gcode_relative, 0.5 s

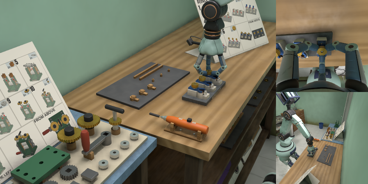R 392 -20 47, 1 0 -100, -56 -83 0, 20, tips 0 -18 132, 16 9 132, -15 9 132. Base. Camera -14 1125 584, 48 -75 -46, -85 -53 -2

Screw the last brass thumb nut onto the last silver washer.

G91 G1 X0.1 Y-0.2 Z0.0 A0.5 B-0.1 C-43.8 S26.2
M100 (thumb) 0.0 -9.7 4.0
M100 (index) 12.2 6.8 6.5
M100 (middle) -11.7 8.4 6.8
